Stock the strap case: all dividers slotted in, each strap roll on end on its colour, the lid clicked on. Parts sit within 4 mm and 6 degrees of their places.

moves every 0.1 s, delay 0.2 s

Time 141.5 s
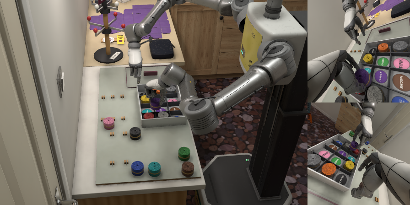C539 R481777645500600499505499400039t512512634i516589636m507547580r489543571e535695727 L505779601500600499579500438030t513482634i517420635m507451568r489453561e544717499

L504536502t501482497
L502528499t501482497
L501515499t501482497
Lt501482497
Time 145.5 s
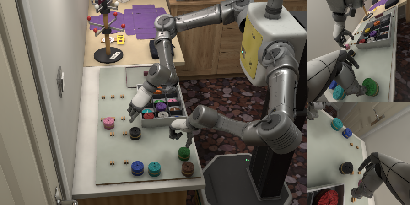C539 R481783572471593524445504417039t512512634i516589636m507547580r489543571e517719672 L531784533500600500579500438039t512488634i516411636m507453580r489457571e598697456

R501514488500503504500 L513506456
R500507496 L510511469
R500502500 L507512483
L503507494
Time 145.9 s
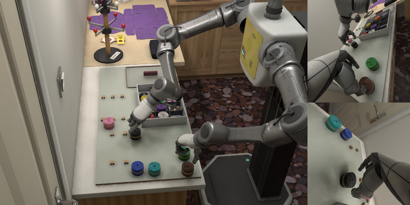C539 R481789562466590527439501421039t512512634i516589636m507547580r489543571e519725657 L536786513500600500579500438039t512488634i516411636m507453580r489457571e612686454

L501502499500500500500
hold
hold
hold
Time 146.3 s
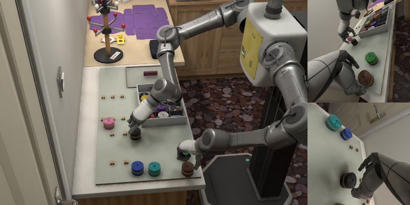C539 R481789562466590527439500421039t512512634i516589636m507547580r489543571e520726656 L537789510500600500579500438039t512488634i516411636m507453580r489457571e614686454

hold
R501499503 L501499503
L501499504
R501499503
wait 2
